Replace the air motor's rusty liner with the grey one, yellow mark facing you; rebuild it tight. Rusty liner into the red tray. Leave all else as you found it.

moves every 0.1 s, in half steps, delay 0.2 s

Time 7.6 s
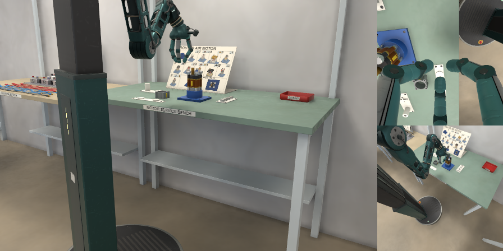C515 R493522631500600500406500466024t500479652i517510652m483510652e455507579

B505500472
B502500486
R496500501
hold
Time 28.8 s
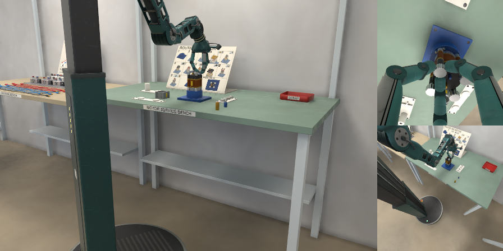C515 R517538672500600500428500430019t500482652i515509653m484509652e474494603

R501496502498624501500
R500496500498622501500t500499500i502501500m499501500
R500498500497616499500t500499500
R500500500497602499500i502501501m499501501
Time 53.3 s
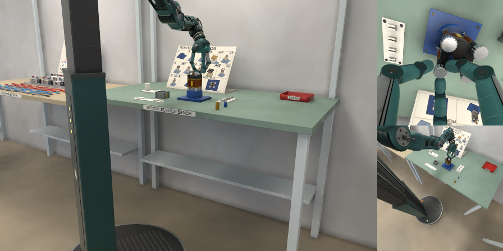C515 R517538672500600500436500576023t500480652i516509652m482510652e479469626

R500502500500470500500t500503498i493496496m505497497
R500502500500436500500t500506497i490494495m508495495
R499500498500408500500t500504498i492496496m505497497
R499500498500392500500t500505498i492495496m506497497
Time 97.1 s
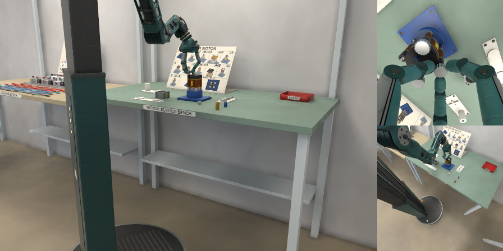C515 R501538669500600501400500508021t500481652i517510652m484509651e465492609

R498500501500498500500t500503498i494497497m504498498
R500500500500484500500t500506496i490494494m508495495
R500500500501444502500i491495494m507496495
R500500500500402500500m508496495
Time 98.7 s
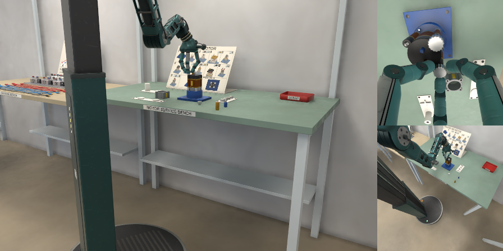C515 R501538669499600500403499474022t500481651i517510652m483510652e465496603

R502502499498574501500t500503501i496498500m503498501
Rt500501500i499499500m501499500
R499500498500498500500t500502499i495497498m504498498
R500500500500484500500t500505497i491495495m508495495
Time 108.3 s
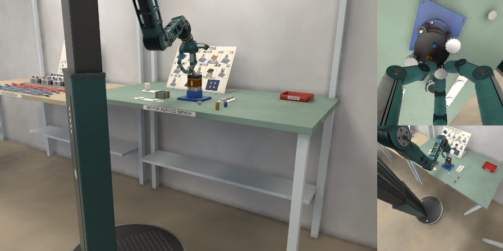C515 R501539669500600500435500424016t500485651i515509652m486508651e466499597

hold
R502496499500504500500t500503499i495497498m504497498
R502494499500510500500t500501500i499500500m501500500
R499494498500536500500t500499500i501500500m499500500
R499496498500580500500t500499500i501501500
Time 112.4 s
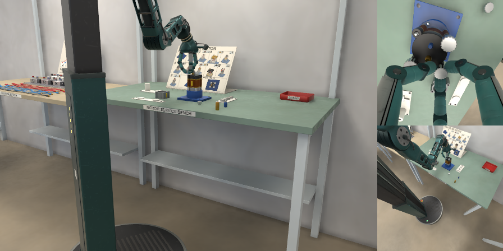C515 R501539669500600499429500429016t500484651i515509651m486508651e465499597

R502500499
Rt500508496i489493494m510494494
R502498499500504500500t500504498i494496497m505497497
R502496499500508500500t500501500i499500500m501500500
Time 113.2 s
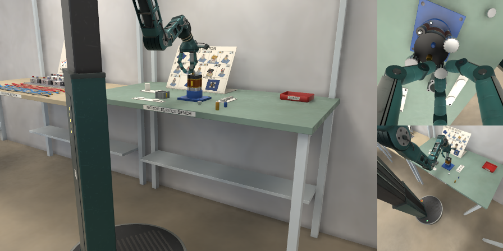C515 R501538669500600500431500427019t500483652i516509652m485509652e466499597

R499502503499626498500
R501504502500626500500
R502502499498598501500t500503501i497498501m503499501
R502500499497548499500t500502500i496498499m503498499
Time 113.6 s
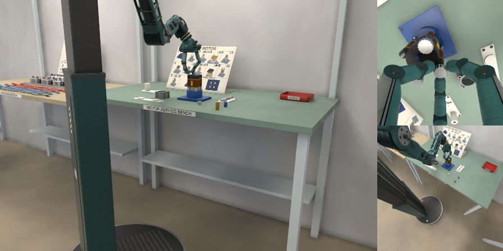C515 R501538669500600501400500508021t500482651i517510652m484509652e465493607

R500500500498508501500t500506497i490494495m509495495
R500500500500494500500t500510494i484491490m514492491
R500500500500468500500t500506497i490494494m509495495
R500498500500422500500
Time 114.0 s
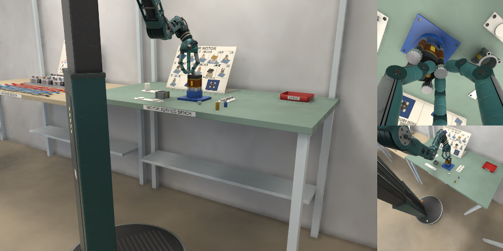C515 R501539669500600500413500549018t500483652i516509652m485508652e467487614

R500498500500388500500
R501498497500374500500i491495495m507496496
R501500497502372499500t500507497i490494495
R501500497503372501500t500508496i489493494m509494495
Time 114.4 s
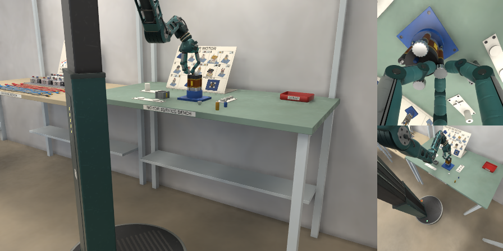C515 R501539669500600500400500504017t500483651i515509651m486508651e465493608

R502498499502404499500t500504498i494497497m505497497
R503496501502456499500t500499500i501500500m501500500
R500496500500520500500i502501500m500500499
R500498500501578502500t500498500i502501500m500500499
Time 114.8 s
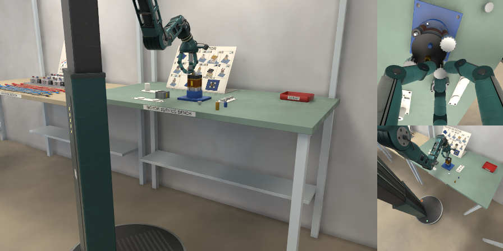C515 R501538669500600500429500430017t500484651i514508651m485509651e465499597

R500500500501614502500
R500500500500626500500t500499500
R500500500499626498500m501500500
R501502502499626498500
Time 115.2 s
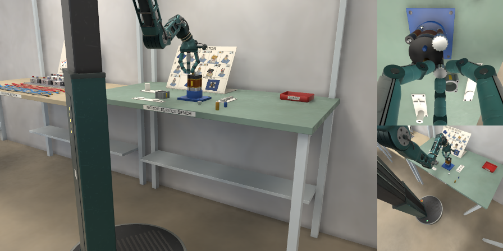C515 R501538669499600500407499464021t500482651i517510651m484509651e465497602

R503504501497598499500t500502501i498499501m497502502
R502502499498548501500
R500500500500508500500t500498501i501501501m499501501
R500498500500494500500t500502498i495497497m506496497
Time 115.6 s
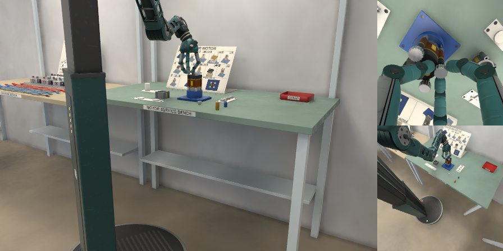C515 R501538669500600500410500544021t500482652i517510652m483510651e467488613

R498500501500466500500t500507496i490494494m512493494
R500500500501422502500t500508496i488493493m512493494
R500500500501388502500t500505498i491495495m507496496
R501498497500376500500i492495496m506496497
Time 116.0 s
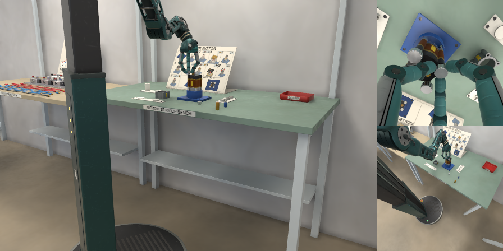C515 R501538669500600500409500541018t500484651i516509651m485508651e466488613

R501496497501374497500t500507497i490494495m507496496
R501496497502372499500t500508496i489493494m510494495
R502496499502398499500t500510496i488493494m512493494
R502496499502446499500
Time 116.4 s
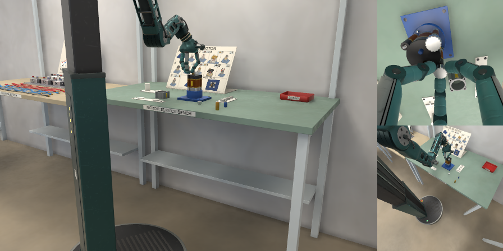C515 R501538669500600499408499461017t500484651i515508651m486508650e465497602

R500494500t500509496m513492493
R500492500
hold
hold
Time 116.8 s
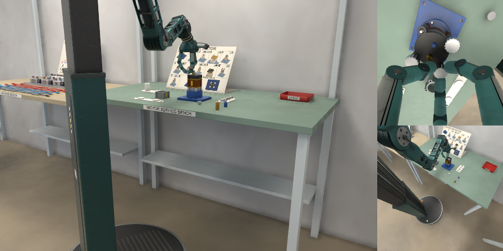C515 R501538669500600500435500424016t500485651i514508651m485509651e466499597

R499500498t500506496i491495495m510494494
R499508498t500503498i495497497m506496497
R500508500500506500500t500501499i498499499m502499499
R501502502500518500500t500500501i501500500m499500500
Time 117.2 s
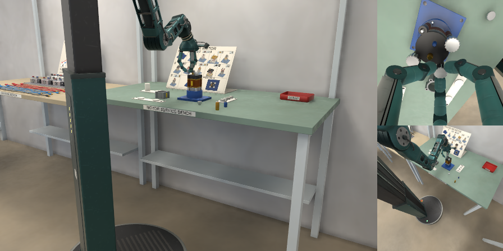C515 R501537669500600500435500424016t500485651i514508651m485508651e466499597

R500500500500558500500t500499500
R499500498501598502500t500499500i501501500m499500500
R498500501500622500500
R499500503498626501500
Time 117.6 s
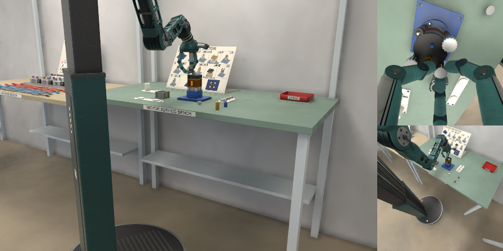C515 R501538669500600500422500437019t500483651i516509651m484509651e465499598

R501502502497626499500
R501504502499618498500t500500501i500500501m500500501
R502502499499574498500t500502501i498499501m502499501
Ri502501501
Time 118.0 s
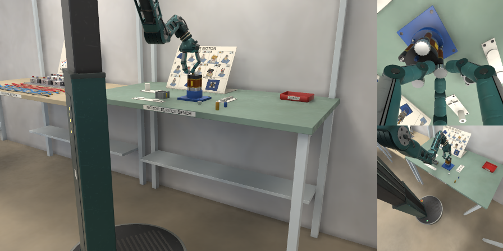C515 R501538669499600500402499518021t500482651i516509651m483510651e466492609

R500500500498498501500t500501500i499499500m501499500
R500500500500484500500t500503498i494497497m505497497
R498500501501444502500t500504497i492496496m506496496
R498500501501404502500t500505497i492495496m507496496
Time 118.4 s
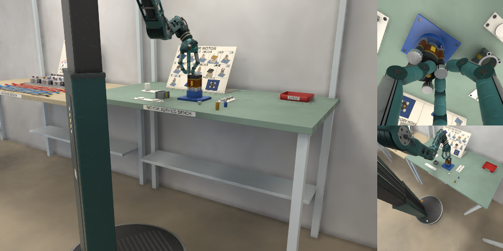C515 R501538669500600500412500548020t500483652i517510652m484509652e467487614

R499498498500378500500t500506497i491495496m508496496
R501496497502374499500t500508497i490494495m508495496
R501496497502374499500t500509496
R502496499502382499500t500509496i489493494m511493494
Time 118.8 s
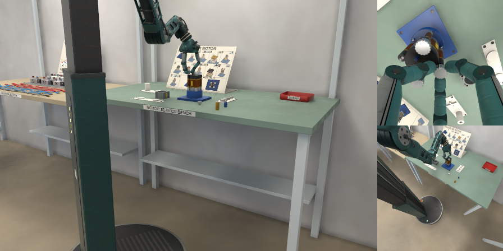C515 R501539669499600500400499493017t500483651i515509651m486508651e465494606

R502496499502422499500t500511495i488492493m513492493
R502494499502468499500t500510495m514491492
R500494500m514491492
R500492500m514491492
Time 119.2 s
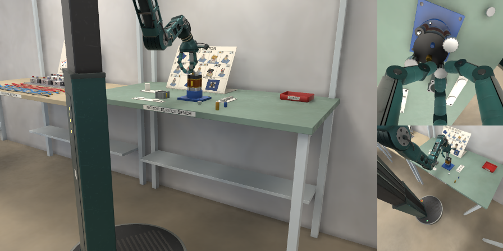C515 R501538669500600500430500429016t500485651i514508651m485509651e466499597

hold
Rt500507497i490494495m511492494
R499500498t500505497i493495496m508494495
Rm508494495
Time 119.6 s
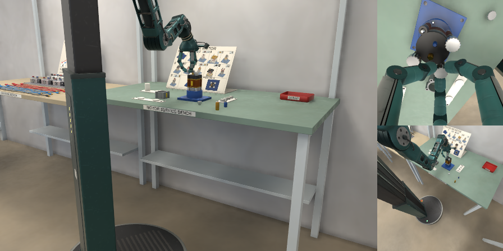C515 R501537669500600500434501424016t500485651i514508651m485508651e466499597

R500498500m508494495
R499488498500502500500m508493495
R500476494500508500500t500506498m508493496
R502468468500518500500m508493496
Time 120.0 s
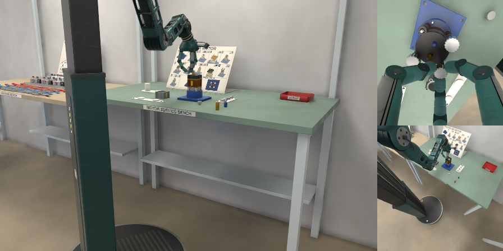C515 R501537669500600500434500425016t500485651i515508651m485509651e466499597

R504468437500526500500m508493496
R506480405498532501500i492495496m509492495
R508494386498534501500t500508497i490494495m511491494
R509506375498536501500t500509496i488493494m512490493
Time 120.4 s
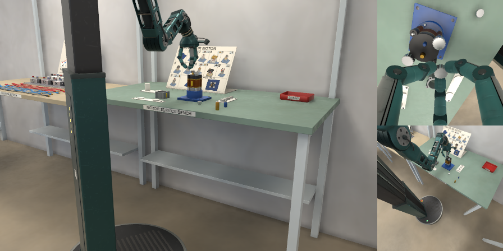C515 R501531663500600501427501432016t500485651i515508651m485509651e465500594

R511518374498538501500t500510495i488493493m513490492
R508542386498542501500m513490492
R507568401498546501500m513490492
R505594427498546501500m513490492
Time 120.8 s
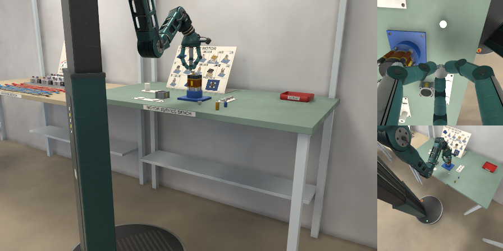C515 R503531642500600501414501450016t500485651i515508651m485508651e461506579

R504612450497542499500t500505497i493496496m508492495
R502618474499538498500t500506497i492495496m509492495
R501612489499536498500t499508496i490494495m510491493
R499590498500528500500t499509496i488493494m512490493
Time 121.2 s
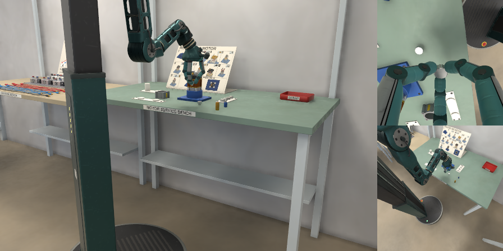C515 R505549623499600500402500482016t500485651i515508651m485508651e455509565

R500564500500520500500t499510495m512490492
R500540500500512500500m512490492
R500522500t500507497i491495496m509492495
R498512501t500502499i497498498m503497498
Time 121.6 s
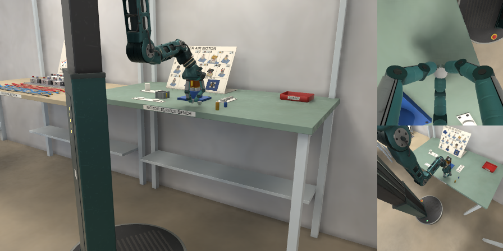C515 R505568621499600500400499503016t500485651i515508651m486508651e454509565

Rt500499500i501500500m499500500
R500502500t500499500m499501500
Rt500498500i501501500m499501500
Rt500498500i502501500m498501500
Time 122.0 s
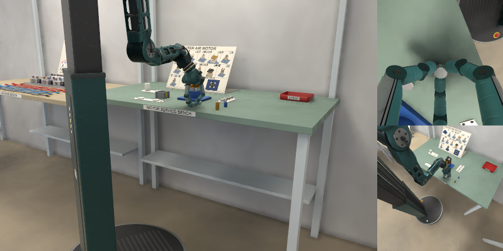C515 R504571621500600500400500505018t500484651i515509651m484509651e454509565

Rt500493500i505503500m495503500
Rt500493501i505503501
Rt500494501m496502501
Ri503501501
R500490500500502500500
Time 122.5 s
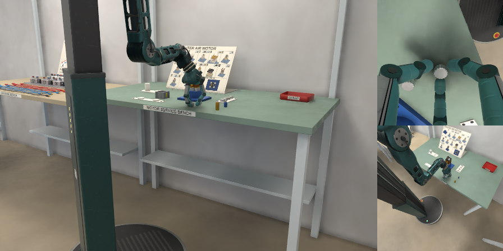C515 R505572621500600500400500505029t500477652i520512652m480512651e454509565

R500474500500504500500t500499500m499501500
R501446502500510500500
R501416502500516500500i499500500m501500500
R502390512500522500500
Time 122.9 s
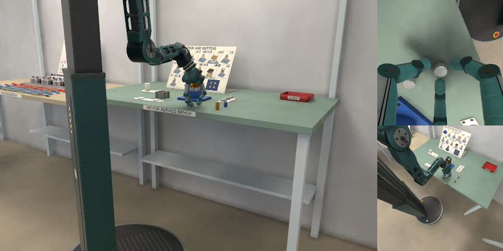C515 R505569621500600500400500506035t500474652i522513652m478513652e454509565

R502376525500526500500t500504499i494497498m505497498
R502378550498532501500t500502500i498499500m502499500
R503394579498536501500i498499499m502499499
R506422606498530501500t500506498i493496497m507496497
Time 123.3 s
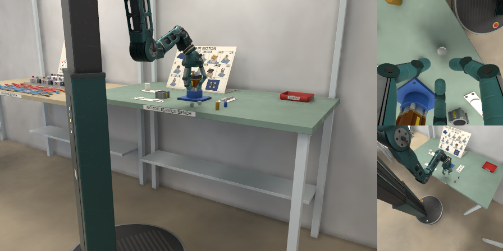C515 R505552623500600501402500518034t500474652i522512652m479512652e457508571

R506450625498518501500t500500501i500500501m500500501
R506474633499516503500t500504499i495497499m504498499
R507490635501524502500t500499501i503502502m497502502
R507498622502532499500
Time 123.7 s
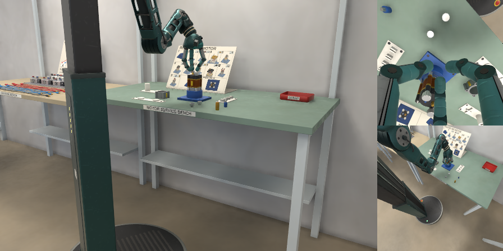C515 R506532643501600500408501539022t500479651i516509651m484509650e465501594

R505500602502536499500
R505500585502536499500
R504500564502528499500
R503504546502518499500
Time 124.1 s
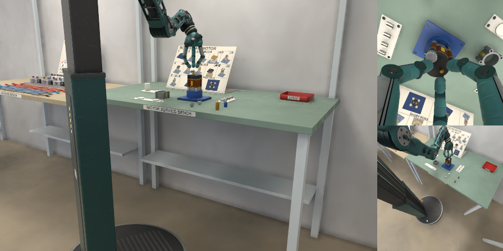C515 R507531668500600499418500557026t500478652i518511652m481511652e471484617

R501504523
R501502508500504500500
hold
R500500500
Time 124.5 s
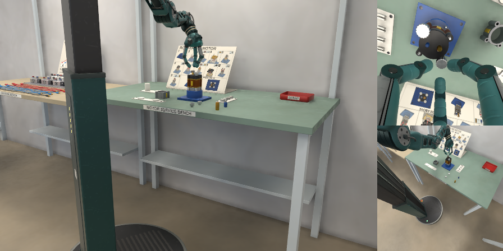C515 R507531678500600500427500568027t500478652i519511652m481511652e473470628

hold
hold
R500510500
R497522499
R497530499
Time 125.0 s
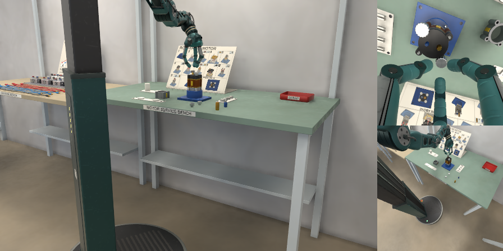C515 R507532679500600500428500569027t500478652i519511652m481511652e474469628

R497532499500502500500i499500500
R500524500502500499500t500504500i496498500m504498500
R501512502502496499500
R500504500500494500500t500504500i496498500m504498500
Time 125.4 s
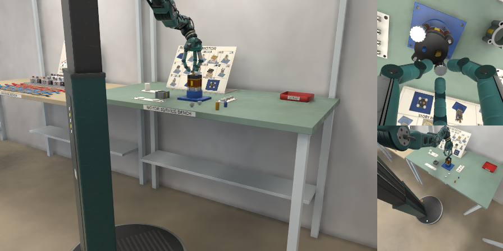C515 R507538678500600500428500570026t500478652i518511652m481511652e474468629

R500500500500492500500i497498499m503499499
R500500500500466500500t500505498i492495496m507496496
R500500500500428500500t500508496i488493493m511494494
R500500500500402500500
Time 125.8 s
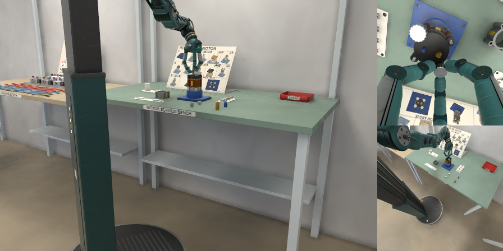C515 R507538678500600500425500567019t500483652i515509653m484509653e473469628

R499500498500390500500m510494495
R499498498500384500500t500508496i487492493m511493494
R501500497500380500500t500510495i486492492m513493493
R501500497500380500500i486491492
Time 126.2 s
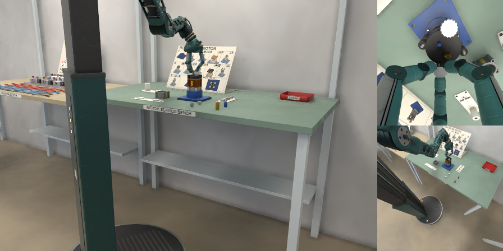C515 R507539679500600500400500502016t500484652i514508652m486508651e469483618

R501500497502382499500
R501498497502406499500t500506497i492495496m508496496
R502496499t500501500i499500500m501500500
R502494499501512502500t500499500i501500500m499500500
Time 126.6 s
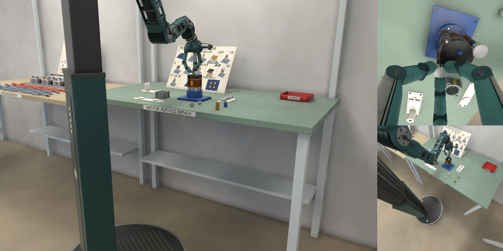C515 R507539679500600499425500434016t500484651i514508652m486508651e470492607

R499496498501570502500t500499500i501501500m499501500
R497498499501604502500t500498499i502501499m499500499
R498500501500618500500
R501500502500620500500
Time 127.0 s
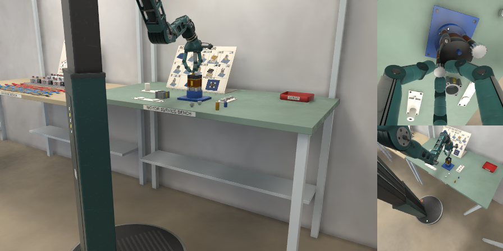C515 R507538678500600500419500442020t500482652i515509652m483510652e470493606

R501500502500620500500
R503500501498614501500
R501500502498602501500i501501500
R500502500498590501500t500498501i501501501m499501501
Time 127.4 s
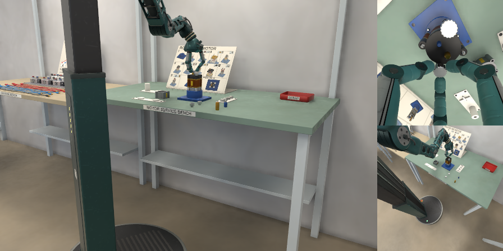C515 R507538678499600501401499511022t500481651i517510651m483510651e469484617

R499502498499562498500t500502501i498499501m502499501
R501500497499526498500t500502501
R499500498500500500500t500503500i496498500m503498500
R500500500501490502500t500501500i497498499m503499499
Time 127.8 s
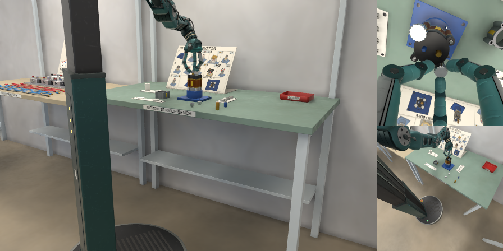C515 R507538679500600500426500567023t500480652i517510652m483510652e473469628

R500500500500464500500t500504498i492496496m508496496
R500502500500430500500t500509495i487492492m513492492
R499500498500402500500t500511495i484491491m514492492
R499500498500388500500
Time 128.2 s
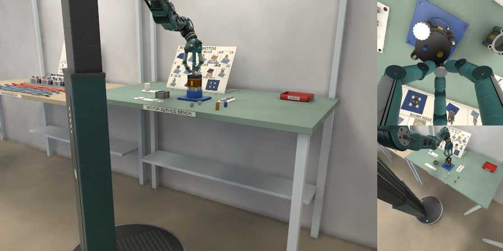C515 R507538679500600500421500561018t500483652i515509652m485508652e473471627

R499498498500382500500i486492492
R499498498500382500500
R501500497502382499500
R501500497502380499500
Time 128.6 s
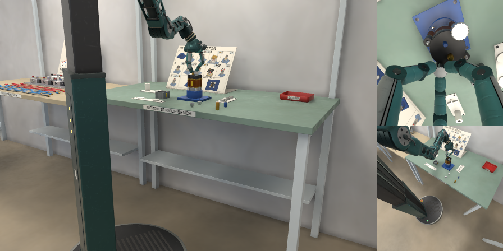C515 R507539679499600499402499481016t500484651i514508652m486508651e469486615

R501498497502402499500
R502498499502446499500
hold
R502500499501498502500
